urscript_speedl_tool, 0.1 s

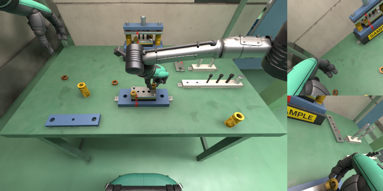R 42 386 362, 2 100 1, 69 -2 72, 17, tips 13 30 124, 24 61 125, 6 62 125, -10 43 56, -22 42 51. L -286 202 380, -1 100 -1, 0 -1 -100, 71, tips 15 -4 124, 24 -89 125, 6 -89 125, -10 -40 66, -21 -39 59. Base. Head 0 44. Camera 462, 0 79 62, 100 0 0

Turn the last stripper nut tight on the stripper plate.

speedl(in_tool([-0.006, -0.006, 0.003, 0.11, -0.08, 2.23]), a=5) # right
rq_move(248) # right
set_thumb([0.000, 0.000, 0.000]) # right
set_index([0.000, 0.000, 0.000]) # right
set_middle([0.000, 0.000, 0.000]) # right
set_ring([0.000, 0.000, 0.000]) # right
set_little([0.000, 0.000, 0.000]) # right
speedl(in_tool([0.000, 0.000, 0.000, 0.00, 0.00, 0.00]), a=5) # left
rq_move(68) # left
set_thumb([0.000, 0.000, 0.000]) # left
set_index([0.000, 0.000, 0.000]) # left
set_middle([0.000, 0.000, 0.000]) # left
set_ring([0.000, 0.000, 0.000]) # left
set_little([0.000, 0.000, 0.000]) # left
set_base([0.000, 0.000, 0.00])
set_head([0.00, 0.00])
